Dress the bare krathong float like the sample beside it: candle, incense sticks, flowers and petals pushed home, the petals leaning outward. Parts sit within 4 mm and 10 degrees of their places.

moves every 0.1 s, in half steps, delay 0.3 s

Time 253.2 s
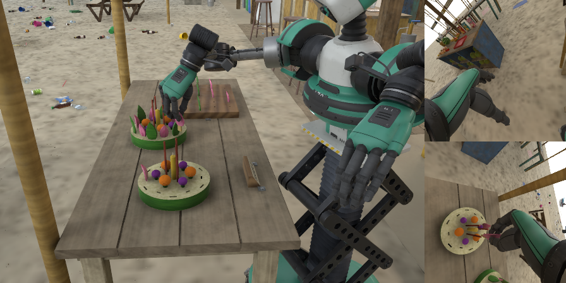C527 R474600483492595530435518426002t515537624i524554625m506555626r490542559l478541554e502579565 L560584375500600500574500567096t515512623i521394624m504394625r487393622l472396602e660557390

hold
hold
hold
hold
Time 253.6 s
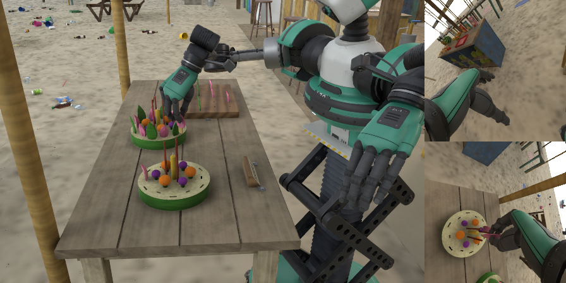C527 R474600481492595530436518425002t515537624i524554625m506555626r490542559l478541554e502579564 L561583374500600500573500568096t515512623i521394624m504394625r487393622l472396602e662557389

hold
R485494483500492500500
R467492463500484500500
R456506444500478500500
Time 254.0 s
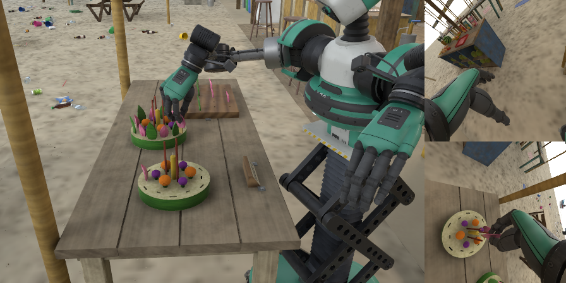C527 R474600481492595530436518425002t515537624i524554625m506555626r490542559l478541554e502579564 L561584373500600500573500568096t515512623i521394624m504394625r487393622l472396602e662557389

R450526436500476500500
R454556444500478500500
R465582459498482502500
R477596475498488502500t501506498
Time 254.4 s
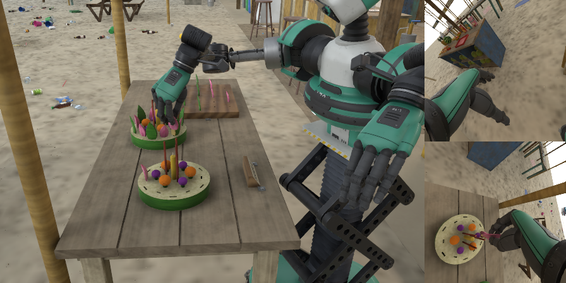C527 R468600474489595529444518419002t515537624i524554625m506555626r490542559l478541554e500578557 L561583374500600500573500568096t515512623i521394624m504394625r487393622l472396602e662557389

R487598486498494502500
R494592492
R498578496498498500500e508526506
R500560498
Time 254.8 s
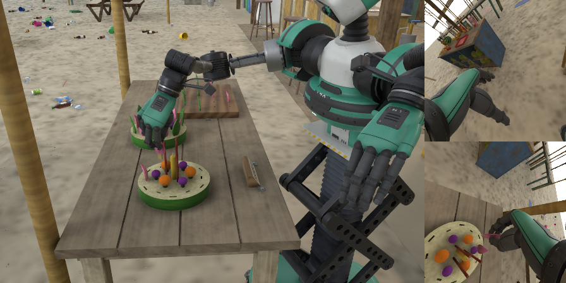C527 R460615465485595527455518413002t515537624i524554625m506555626r490542559l478541554e501584551 L561584374500600500573500568096t515512623i521394624m504394625r487393622l472396602e662557389

R500544500
R500524500
hold
hold
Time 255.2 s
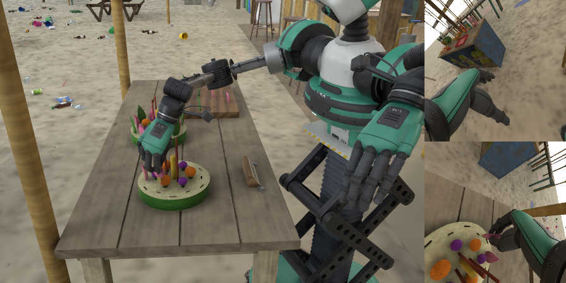C527 R459632463485595526456518412002t515537624i524554626m506555626r490542559l478541554e502590552 L561584374500600500573500568096t515512623i521394624m504394625r487393622l472396602e662557389

hold
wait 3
R502506498
R504512494500502498500
R502512496
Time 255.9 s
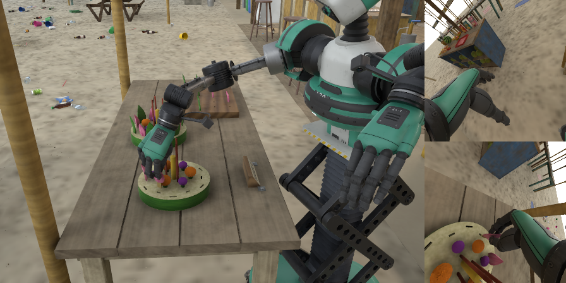C527 R459635463485595526456517412002t515537624i524554626m506555626r490542559l478541554e503592552 L561583374500600500573500568096t515512623i521394624m504394625r487393622l472396602e662557389

R498508498
R496506500
R496506502
R494506502
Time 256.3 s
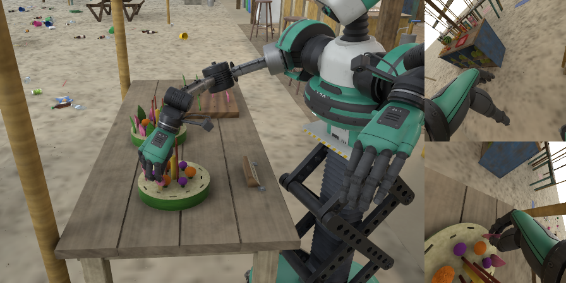C527 R459637463486595526455518412002t515537624i524554626m506555626r490542559l478541554e503592551 L561584374500600500573500568096t515512623i521394624m504394625r487393622l472396602e662557389

R494506502
R498508500
R502512500
R504514500
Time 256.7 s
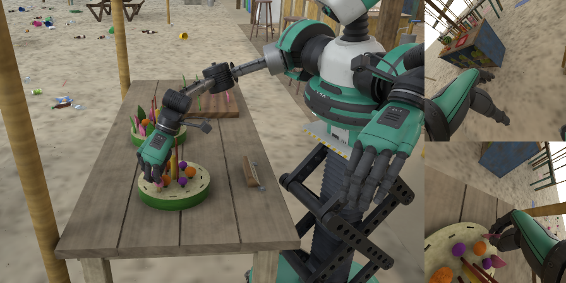C527 R458638463486595527455518412002t515537624i524554626m506555626r490542559l478541554e503593551 L561583374500600500573500568096t515512623i521394624m504394625r487393622l472396602e662557389

R504514500
R502514500
R500514500
hold
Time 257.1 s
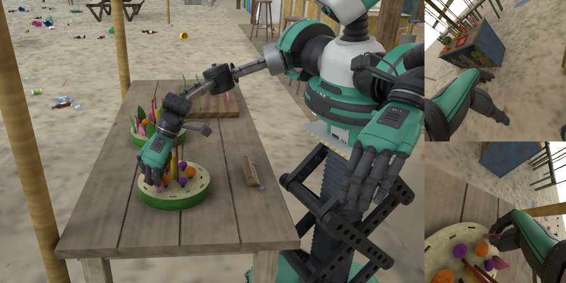C527 R459641463486595526455518412002t515537624i524554626m506555626r490542559l478541554e504594551 L561583374500600500573500568096t515512623i521394624m504394625r487393622l472396602e662557389

R500502502
hold
hold
hold
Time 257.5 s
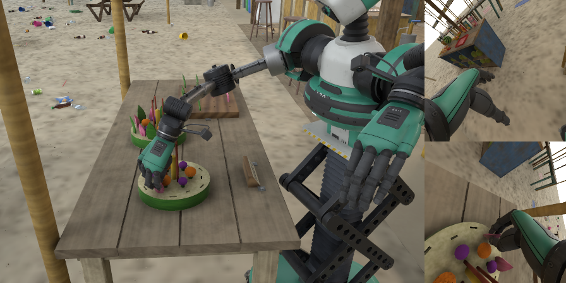C527 R459643463486595527455518412002t515537624i524554626m506555625r490542559l478541554e504595551 L561584374500600500573500568096t515512623i521394624m504394625r487393622l472396602e662557389

R500498500t501503499i499498499m500499499
R500496500t499500500i500499500m500499500
Rt500499500i500501500m500501500
Rt500499500i500502500m500502500
Rt500498500i500503500m500503500
